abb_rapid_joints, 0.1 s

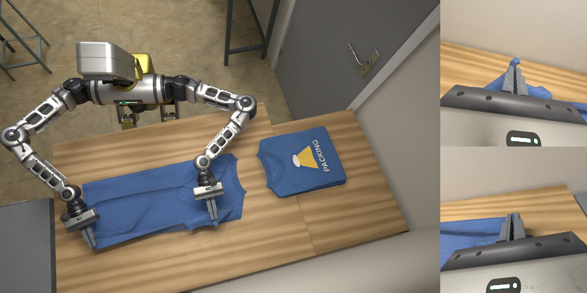R joints 104 39 -115 92 -158 25 88, 667 -123 83, 87 37 -33, 38 -92 -2, 4. L joints 111 66 -111 112 -154 55 82, 594 339 135, 93 18 -32, 19 -98 0, 3. Torso joints 226. Base. Camera 750 325 1223, -37 4 -93, 5 100 3
T_ROB_R: MoveAbsJ [103.6,38.9,-114.8,91.5,-158.4,25.0,88.2], vmax, fine, tool0;
T_ROB_R: g_MoveTo 4.1;
T_ROB_L: MoveAbsJ [110.8,66.3,-110.7,112.2,-153.7,55.3,82.4], vmax, fine, tool0;
T_ROB_L: g_MoveTo 3.2;
Set_torso [225.7];
Set_base [0.0,0.0,0.0];

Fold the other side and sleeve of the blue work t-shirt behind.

T_ROB_R: MoveAbsJ [103.2,40.4,-115.0,88.6,-153.5,14.7,80.0], vmax, fine, tool0;
T_ROB_R: g_MoveTo 0.0;
T_ROB_L: MoveAbsJ [111.1,66.9,-110.7,113.2,-152.9,55.9,82.1], vmax, fine, tool0;
T_ROB_L: g_MoveTo 5.2;
Set_base [-0.2,0.0,0.0];
